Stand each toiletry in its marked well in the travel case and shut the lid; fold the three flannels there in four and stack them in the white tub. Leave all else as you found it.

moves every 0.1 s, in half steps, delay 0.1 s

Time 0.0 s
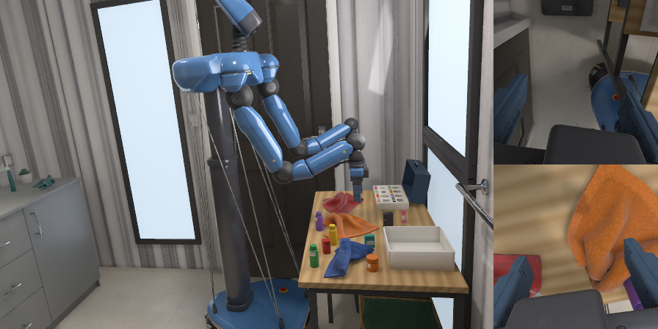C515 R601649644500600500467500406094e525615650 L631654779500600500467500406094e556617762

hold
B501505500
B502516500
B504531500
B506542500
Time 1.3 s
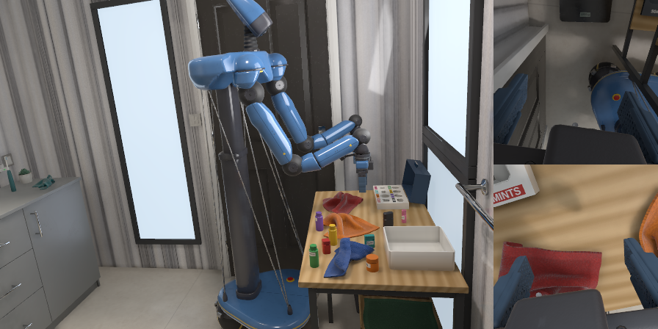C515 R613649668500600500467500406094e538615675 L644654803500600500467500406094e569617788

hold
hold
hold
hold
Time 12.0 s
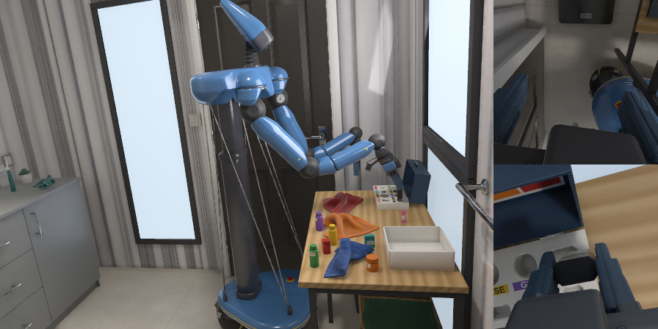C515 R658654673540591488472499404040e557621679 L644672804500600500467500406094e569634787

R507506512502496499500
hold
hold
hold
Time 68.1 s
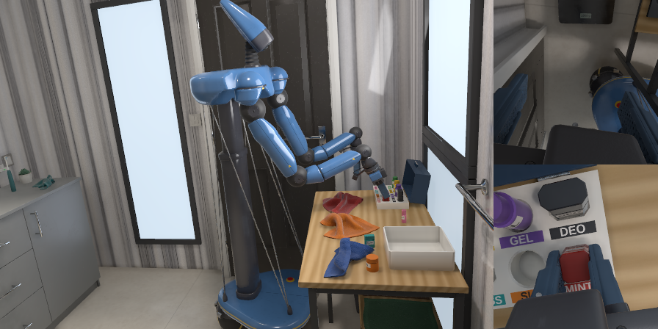C515 R644666681541591490476500403027e542630681 L644672804500600500467500406094e569634787

R500506500
hold
hold
R500500500500500500512
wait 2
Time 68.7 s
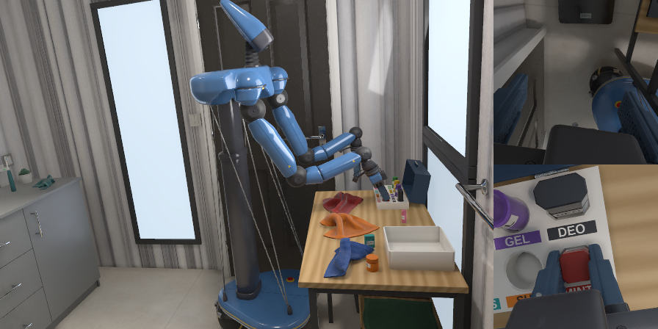C515 R644668681541591490476500403027e542630681 L644672804500600500467500406094e569634787

hold
hold
R498498501
hold
hold
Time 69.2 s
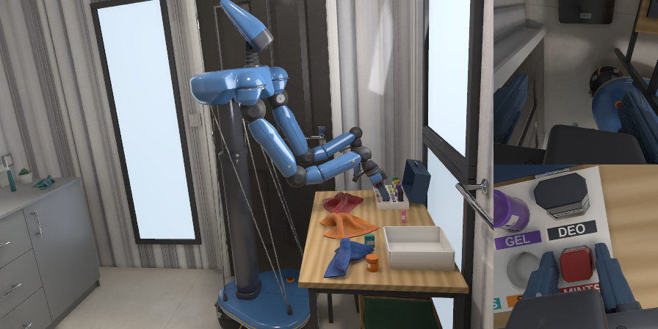C515 R644668681541591490476500403039e542630681 L644672804500600500467500406094e569634787

hold
R500486500
R497470497
R489454487
R479448474
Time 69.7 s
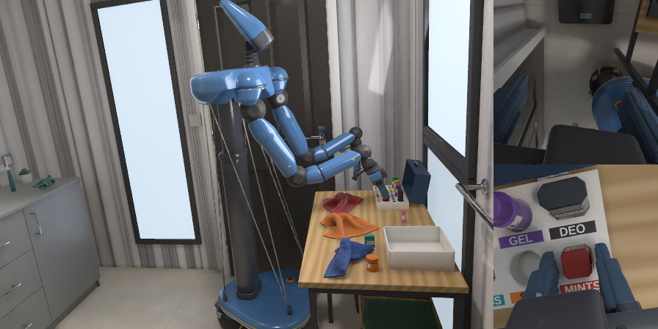C515 R644665681541591490476500403039e542630681 L644672804500600500467500406094e569634787

R467456452501502502500
R456470429501504502503
R455482414501506502500
R457492407501508502505
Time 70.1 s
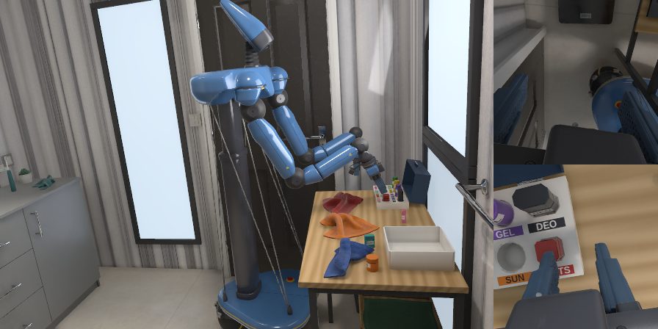C515 R637655671540591489474500403039e539632678 L644672804500600500467500406094e569634787

R458498405501510502500
R458502405501510502505
R460502404501512502500
R457500403499512503500
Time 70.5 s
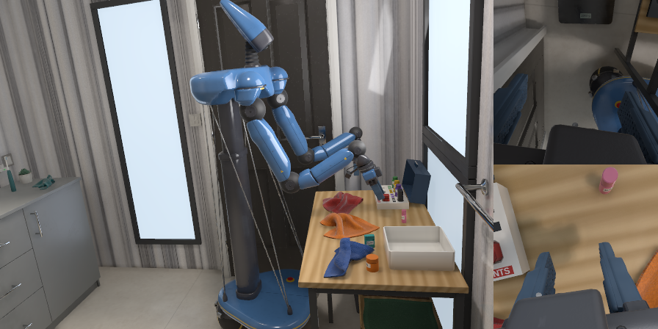C515 R627654649539591488468501405047e533634671 L644672804500600500467500406094e569634787

R458500405499512503500
R458500405501512502504
R459500402501512502500
R460500404501512502500
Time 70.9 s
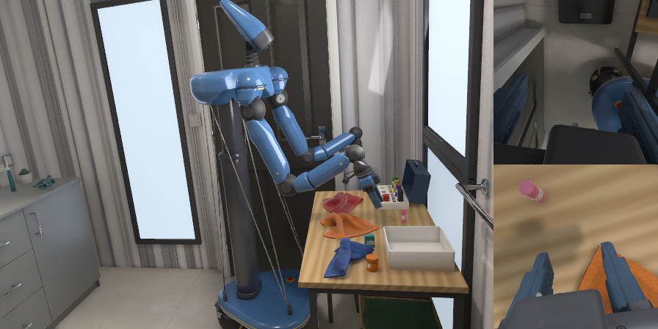C515 R618655628536592485459501409051e530635665 L644672804500600500467500406094e569634787

R458500405499510503500
R458502405499510503504
R458502405501512502500
R458500405501512502500
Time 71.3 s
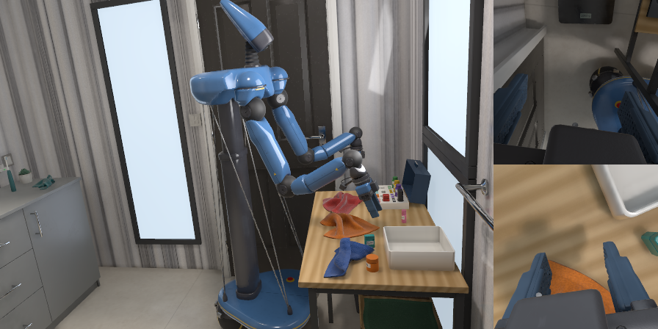C515 R608655606533593483452501412055e529634658 L644672804500600500467500406094e569634787

R457500403501512502500
R460500404501512502504
R458500405500512504500
R458500405500510504500
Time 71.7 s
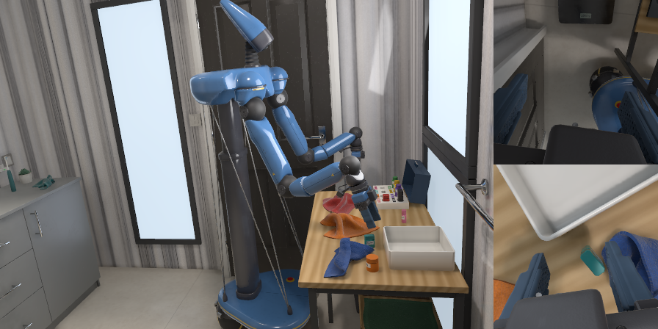C515 R599655585530593481444501417059e529631649 L644672804500600500467500406094e569634787

R458502405501510502500
R461504406500510500500
R468512407498508501500
R474520414
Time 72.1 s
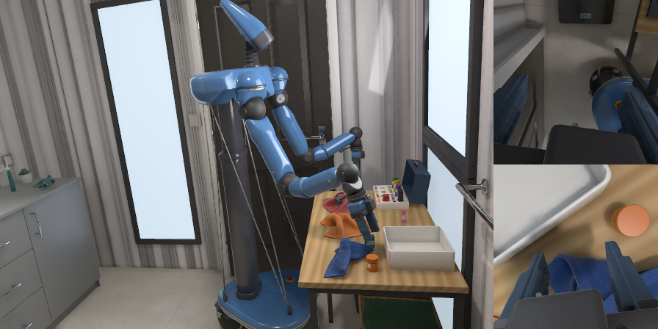C515 R589656563527594479438501422059e529625637 L644672804500600500467500406094e569634787

R482520434
R488514457500500500500
R495506481
R499500496
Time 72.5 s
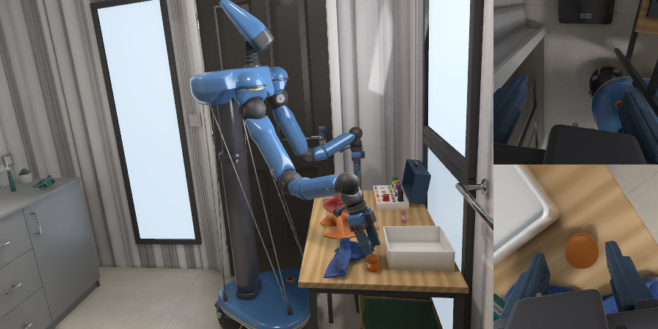C515 R585660548526594479437500423059e529620628 L644672804500600500467500406094e569634787

hold
hold
hold
hold
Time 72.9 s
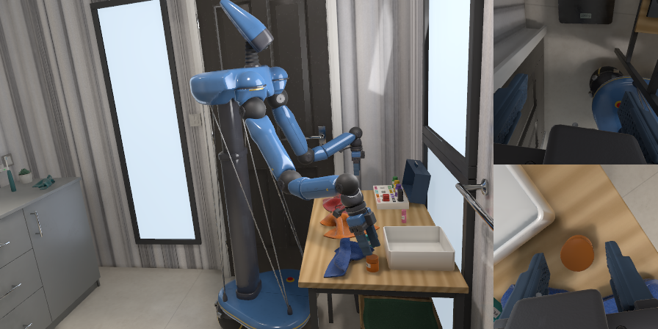C515 R585660547526594479437500423059e529619628 L644672804500600500467500406094e569634787

R502500499
hold
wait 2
R500508500
R500520500
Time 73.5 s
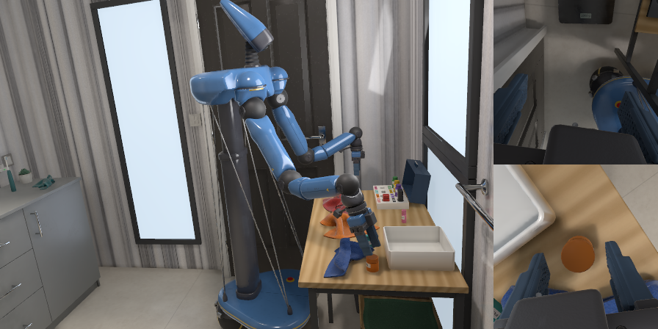C515 R585660547526594479437500423059e530619628 L644672804500600500467500406094e569634787

R500532500
R500538500
R500532500
R500522500
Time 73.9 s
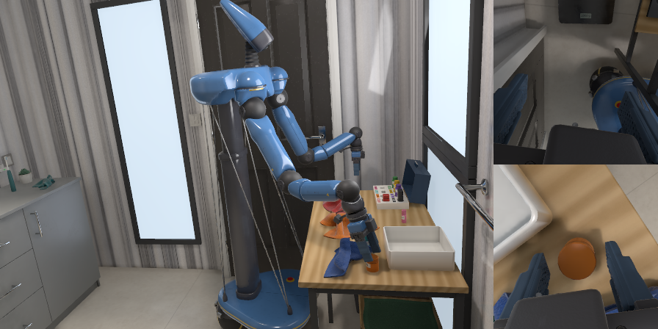C515 R585667547526594479437500423059e529620628 L644672804500600500467500406094e569634787

R500510500
hold
hold
hold
hold
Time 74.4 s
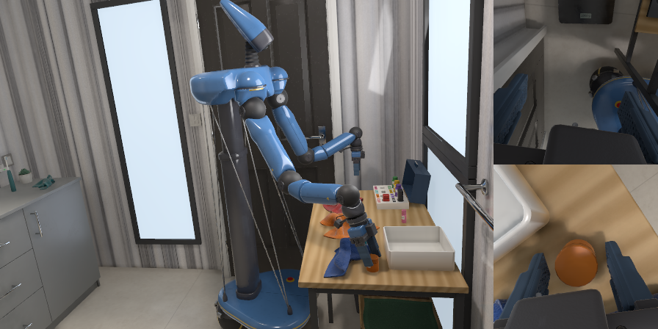C515 R585670547526594479437500423059e529620629 L644672804500600500467500406094e569634787

R500500500500500500497
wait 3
R500498500500500500497
R500498500500500500497
hold
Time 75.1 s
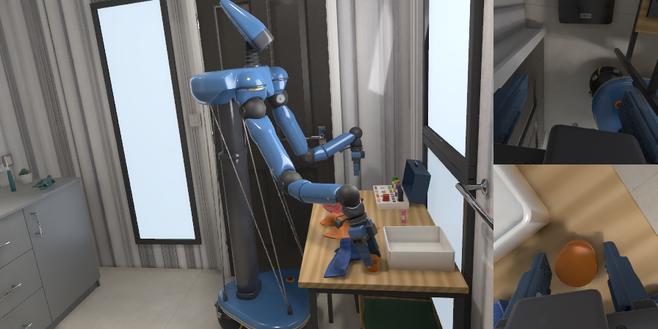C515 R585670547526594479437500423055e529620629 L644672804500600500467500406094e569634787

R498500501500500500497
hold
R500500500500500500497
hold
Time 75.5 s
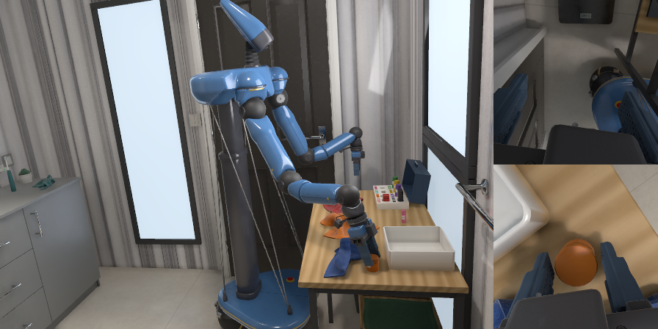C515 R585670547526594479437500423050e529620629 L644672804500600500467500406094e569634787

R500498500500500500497
hold
R500500500500500500497
hold
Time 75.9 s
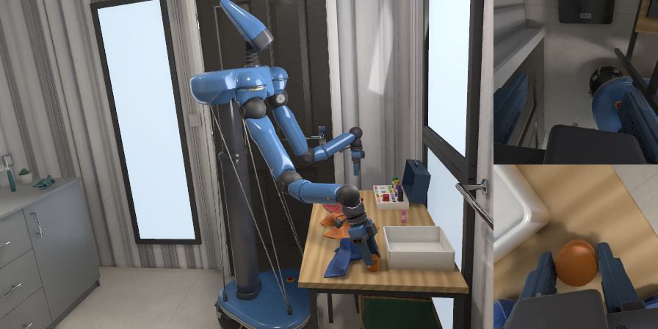C515 R585670547526594479437500423044e529620628 L644672804500600500467500406094e569634787

R500498500500500500497
hold
R500498500500500500497
hold
